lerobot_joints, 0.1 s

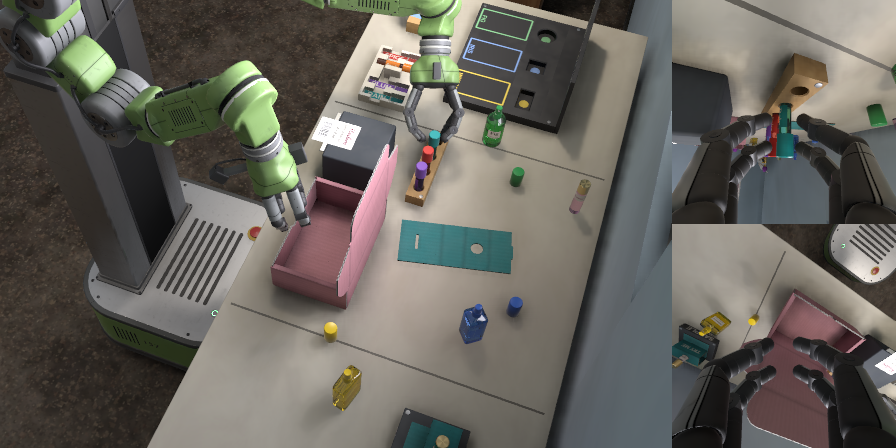R joints 10 -28 63 96 73 -160 -60, 439 -249 1025, 24 0 -97, -51 85 -13, 20, tips 18 -18 147, 18 18 147, -18 18 147, -18 -18 147. L joints 12 2 34 52 79 -99 -146, 576 107 870, 26 -71 -65, 94 34 0, 27, tips 18 21 147, 18 -22 147, -18 -22 147, -18 22 147. Torso joints 777. Base. Camera 763 -905 2094, -20 51 -83, 93 36 0
{"right_j1.pos": 9.9, "right_j2.pos": -28.1, "right_j3.pos": 62.7, "right_j4.pos": 96.3, "right_j5.pos": 73.0, "right_j6.pos": -159.6, "right_j7.pos": -60.0, "right_grip.pos": 16, "right_thumb_x.pos": 18.4, "right_thumb_y.pos": -18.1, "right_thumb_z.pos": 146.7, "right_index_x.pos": 18.4, "right_index_y.pos": 18.0, "right_index_z.pos": 146.8, "right_middle_x.pos": -18.4, "right_middle_y.pos": 17.9, "right_middle_z.pos": 146.8, "right_ring_x.pos": -18.4, "right_ring_y.pos": -17.5, "right_ring_z.pos": 146.8, "left_j1.pos": 11.6, "left_j2.pos": 2.0, "left_j3.pos": 34.5, "left_j4.pos": 51.6, "left_j5.pos": 79.4, "left_j6.pos": -99.1, "left_j7.pos": -145.6, "left_grip.pos": 21, "left_thumb_x.pos": 18.4, "left_thumb_y.pos": 21.2, "left_thumb_z.pos": 146.8, "left_index_x.pos": 18.4, "left_index_y.pos": -21.5, "left_index_z.pos": 146.9, "left_middle_x.pos": -18.4, "left_middle_y.pos": -21.7, "left_middle_z.pos": 146.7, "left_ring_x.pos": -18.4, "left_ring_y.pos": 21.7, "left_ring_z.pos": 146.6, "t1.pos": 777.2, "forward.pos": 0.0, "left.pos": 0.0, "turn_left.pos": 0.0}

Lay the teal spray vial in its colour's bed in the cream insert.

{"right_j1.pos": 9.9, "right_j2.pos": -28.1, "right_j3.pos": 62.7, "right_j4.pos": 96.3, "right_j5.pos": 73.0, "right_j6.pos": -159.6, "right_j7.pos": -60.0, "right_grip.pos": 16, "right_thumb_x.pos": 18.4, "right_thumb_y.pos": -18.1, "right_thumb_z.pos": 146.8, "right_index_x.pos": 18.4, "right_index_y.pos": 17.7, "right_index_z.pos": 147.1, "right_middle_x.pos": -18.4, "right_middle_y.pos": 17.7, "right_middle_z.pos": 147.1, "right_ring_x.pos": -18.4, "right_ring_y.pos": -18.2, "right_ring_z.pos": 147.1, "left_j1.pos": 11.6, "left_j2.pos": 1.9, "left_j3.pos": 34.5, "left_j4.pos": 51.7, "left_j5.pos": 79.4, "left_j6.pos": -99.0, "left_j7.pos": -145.6, "left_grip.pos": 20, "left_thumb_x.pos": 18.4, "left_thumb_y.pos": 18.7, "left_thumb_z.pos": 146.8, "left_index_x.pos": 18.4, "left_index_y.pos": -18.6, "left_index_z.pos": 146.8, "left_middle_x.pos": -18.4, "left_middle_y.pos": -19.2, "left_middle_z.pos": 146.7, "left_ring_x.pos": -18.4, "left_ring_y.pos": 19.3, "left_ring_z.pos": 146.6, "t1.pos": 777.2, "forward.pos": -0.1, "left.pos": -0.1, "turn_left.pos": 0.0}
